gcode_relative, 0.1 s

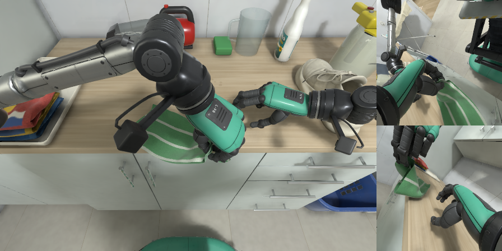R 430 -148 936, 22 49 -84, 33 77 54, 49, tips 15 15 124, 23 79 125, 6 79 125, -10 40 66, -21 39 59. L 308 -44 976, 21 7 -97, 41 90 15, 0, tips 15 -40 123, 23 -54 125, 5 -52 124, -10 -43 56, -22 -41 51. Base. Head 0 46. Camera 131 0 1292, 60 0 -80, 0 -100 0

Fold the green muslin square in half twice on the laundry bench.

T1 G91 G1 X0.0 Y0.0 Z0.0 A0.0 B0.0 C-0.2 S49.2
T2 G91 G1 X5.3 Y0.1 Z3.7 A-0.5 B0.5 C0.2 S0.0
